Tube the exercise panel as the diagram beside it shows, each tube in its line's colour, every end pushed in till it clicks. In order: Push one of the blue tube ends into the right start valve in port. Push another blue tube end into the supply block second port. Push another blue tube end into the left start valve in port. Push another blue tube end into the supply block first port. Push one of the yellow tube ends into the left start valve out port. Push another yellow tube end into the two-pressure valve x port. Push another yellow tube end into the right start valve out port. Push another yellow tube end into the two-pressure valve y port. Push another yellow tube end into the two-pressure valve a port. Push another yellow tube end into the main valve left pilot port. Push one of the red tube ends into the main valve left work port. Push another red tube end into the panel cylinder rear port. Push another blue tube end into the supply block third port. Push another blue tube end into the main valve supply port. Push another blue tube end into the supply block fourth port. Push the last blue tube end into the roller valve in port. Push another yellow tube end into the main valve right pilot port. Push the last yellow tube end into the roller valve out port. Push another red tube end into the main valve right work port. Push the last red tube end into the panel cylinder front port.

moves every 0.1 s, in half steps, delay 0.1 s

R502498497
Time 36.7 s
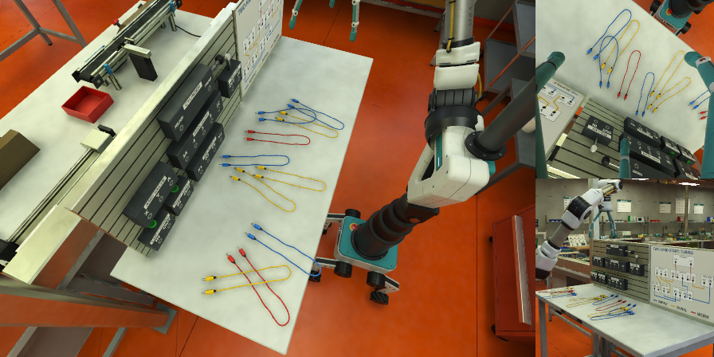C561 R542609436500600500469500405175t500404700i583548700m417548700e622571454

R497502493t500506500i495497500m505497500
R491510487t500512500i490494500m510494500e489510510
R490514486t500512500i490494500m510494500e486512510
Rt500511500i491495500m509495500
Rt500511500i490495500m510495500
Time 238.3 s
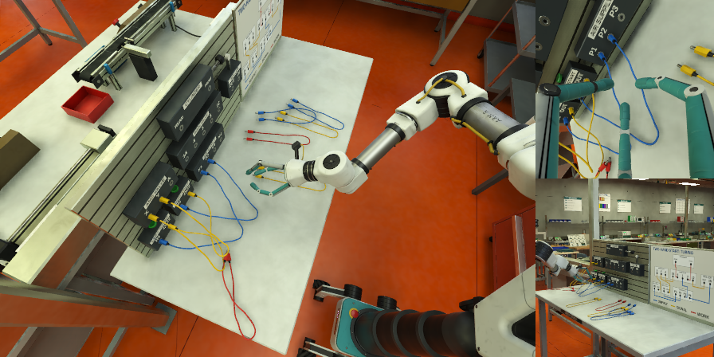C561 R492696362422558522556581484035t500476699i521512699m479512699e625626385

R554574549495496482500
R537560531496498488500
R524540518498498492500
R514520509
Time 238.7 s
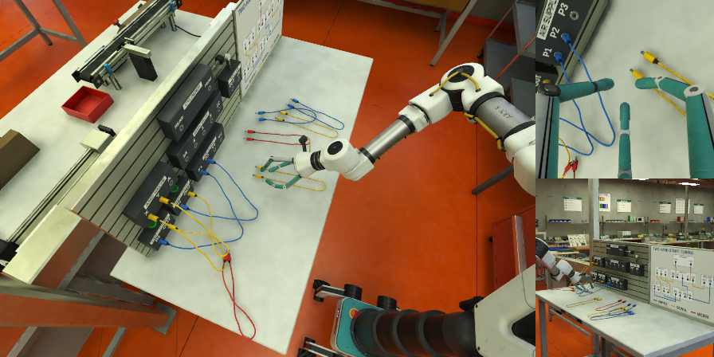C561 R503710372429568518566574483035t500476699i521512699m479512699e632623386

hold
hold
hold
hold
Re496492502
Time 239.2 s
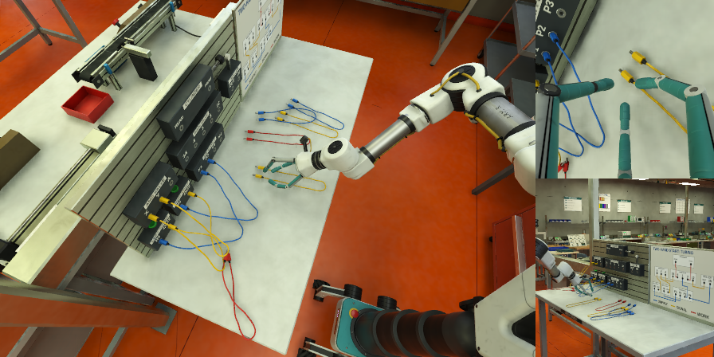C561 R505713374430569517567572483035t500476699i521512699m479512699e633623386

Re492482505
Re484472506
Re482472505
Re482470505
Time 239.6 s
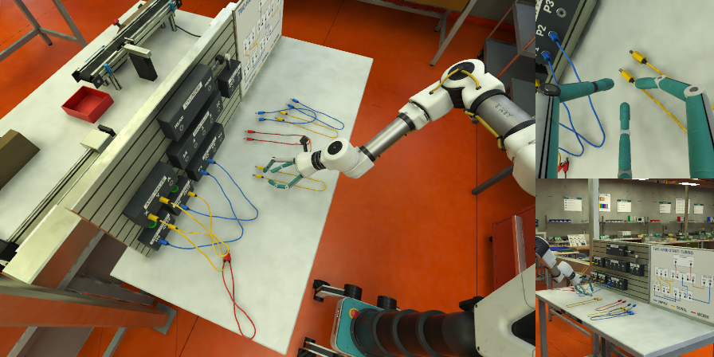C561 R505713374430569517567572483035t500476699i521512699m479512699e631621387

Re481472504
Re481470504
Re481468504
Re479468503
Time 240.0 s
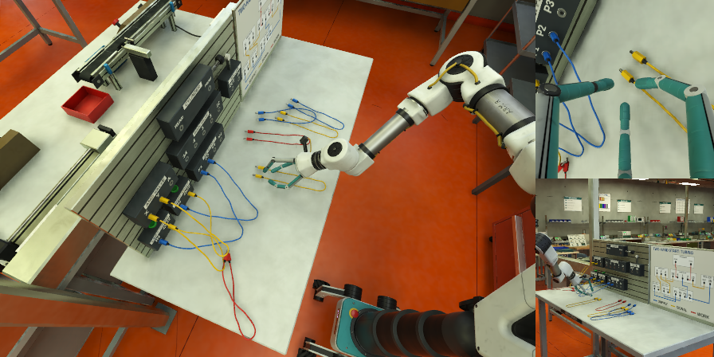C561 R505713374430569517567572483035t500476699i521512699m479512699e628616388

Re475464503
Re477466502
hold
hold
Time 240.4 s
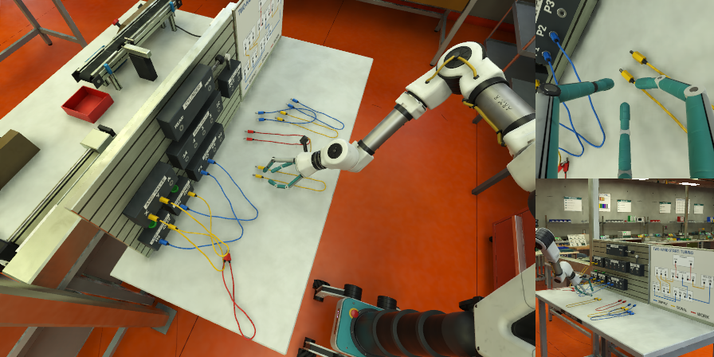C561 R505713374430569517567572483035t500476699i521512699m479512699e624610388

hold
hold
R487506501500502500500t500504500i497498500m503498500
R475514506i496498500m504498500e483516496
